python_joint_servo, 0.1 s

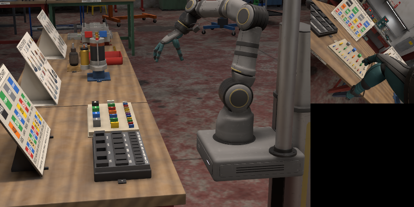R joints 2 -16 -62 103 20 69 -70, 246 -297 216, 0 -1 -100, 100 0 0, 81, tips 13 -10 103, 20 89 104, 6 90 105. Torso joints 444. Base. Camera 534 1672 628, -11 -95 -29, -99 12 -1
arm.servo_j([0.041, -0.277, -1.083, 1.801, 0.355, 1.201, -1.230])
arm.gripper.move(0.081)
arm.move_thumb(0.013, -0.010, 0.103)
arm.move_index(0.020, 0.089, 0.104)
arm.move_middle(0.006, 0.090, 0.105)
torso.move(0.444)
base.move(0.000, 0.000, 0.000)

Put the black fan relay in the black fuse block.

arm.servo_j([0.098, -0.174, -0.975, 1.727, 0.362, 1.153, -1.198])
base.move(0.000, 0.000, -0.001)
